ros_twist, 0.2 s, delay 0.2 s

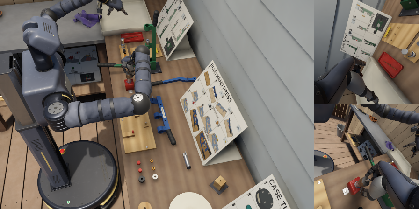R 434 101 110, 0 0 -100, -45 89 0, 22, tips 15 21 124, 15 73 126, 6 43 74, -10 40 66, -21 39 60. L 490 573 193, 12 43 -89, -96 26 0, 70, tips 15 12 123, 16 -102 125, 6 -43 75, -10 -40 66, -22 -39 59. Base. Camera 217 -1043 1172, 21 62 -75, 95 -31 1

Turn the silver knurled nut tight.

right_twist: {linear: {x: -0.003, y: 0.001, z: 0.002}, angular: {x: 0.01, y: -0.02, z: 1.99}}
right_gripper: {position: 0.017}
right_thumb: {thumb_x: -0.001, thumb_y: 0.021, thumb_z: 0.000}
right_index: {index_x: 0.001, index_y: -0.028, index_z: 0.000}
right_middle: {middle_x: 0.000, middle_y: 0.000, middle_z: 0.000}
right_ring: {ring_x: 0.000, ring_y: 0.000, ring_z: 0.000}
right_little: {little_x: 0.000, little_y: 0.000, little_z: 0.000}
left_twist: {linear: {x: 0.000, y: 0.000, z: 0.000}, angular: {x: 0.00, y: 0.00, z: 0.00}}
left_gripper: {position: 0.070}
left_thumb: {thumb_x: 0.000, thumb_y: 0.000, thumb_z: 0.000}
left_index: {index_x: 0.000, index_y: 0.000, index_z: 0.000}
left_middle: {middle_x: 0.000, middle_y: 0.000, middle_z: 0.000}
left_ring: {ring_x: 0.000, ring_y: 0.000, ring_z: 0.000}
left_little: {little_x: 0.000, little_y: 0.000, little_z: 0.000}
cmd_vel: {linear: {x: 0.000, y: 0.000}, angular: {z: 0.00}}
